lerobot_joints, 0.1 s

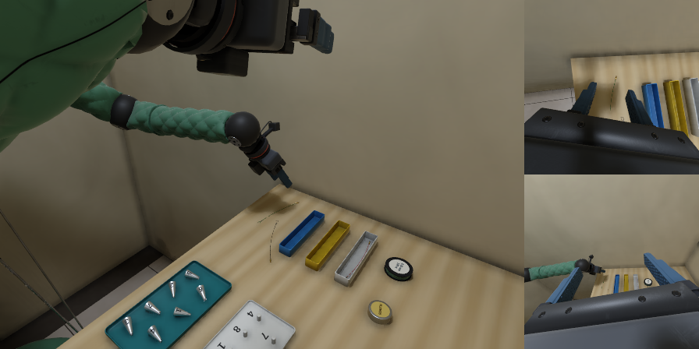R joints 13 73 0 124 -83 38 -15, 701 -386 518, 69 66 -28, 70 -71 3, 110. L joints 47 19 -61 90 20 -83 72, 881 -8 91, 55 6 -84, 24 -97 9, 53. Torso joints 806. Camera 565 -740 566, 29 82 -50, 94 -33 0
{"right_j1.pos": 13.4, "right_j2.pos": 73.3, "right_j3.pos": 0.1, "right_j4.pos": 124.5, "right_j5.pos": -82.8, "right_j6.pos": 37.5, "right_j7.pos": -15.4, "right_grip.pos": 100, "left_j1.pos": 47.3, "left_j2.pos": 18.8, "left_j3.pos": -61.2, "left_j4.pos": 90.0, "left_j5.pos": 19.7, "left_j6.pos": -83.4, "left_j7.pos": 72.3, "left_grip.pos": 48, "t1.pos": 805.6}

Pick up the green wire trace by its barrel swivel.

{"right_j1.pos": 13.3, "right_j2.pos": 73.4, "right_j3.pos": 0.1, "right_j4.pos": 124.6, "right_j5.pos": -82.9, "right_j6.pos": 37.5, "right_j7.pos": -15.3, "right_grip.pos": 100, "left_j1.pos": 48.7, "left_j2.pos": 16.9, "left_j3.pos": -64.1, "left_j4.pos": 85.0, "left_j5.pos": 17.0, "left_j6.pos": -80.8, "left_j7.pos": 68.6, "left_grip.pos": 42, "t1.pos": 805.7}
